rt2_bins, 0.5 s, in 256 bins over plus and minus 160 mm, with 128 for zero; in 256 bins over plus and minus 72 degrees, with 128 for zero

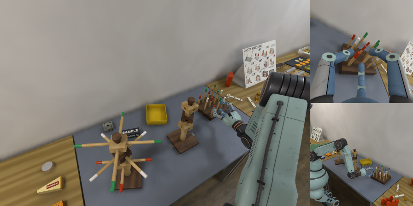R 408 -464 127, 96 -23 -13, -22 -97 8, 42, tips 0 -29 147, 25 15 146, -25 15 147. Base. Head -29 42. Camera 46 170 730, 65 -35 -67, -48 -88 0

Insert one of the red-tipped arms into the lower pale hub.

0 128 128 128 128 128 128 204 128 176 116 118 127 135 136 123 135 128 128 128 128 128
